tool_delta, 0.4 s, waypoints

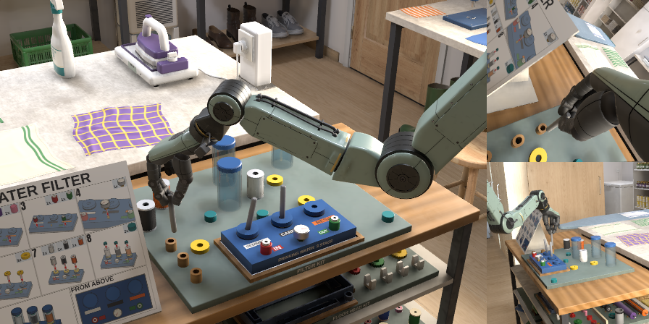R -144 777 1224, 0 100 0, -92 0 39, 1, tips 20 46 148, 31 68 150, 9 64 149, -13 50 69. Base. Camera 927, 0 49 87, 100 0 0

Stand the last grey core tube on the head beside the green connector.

R435454463500500500499t501508498i499494498m499499500r500502499
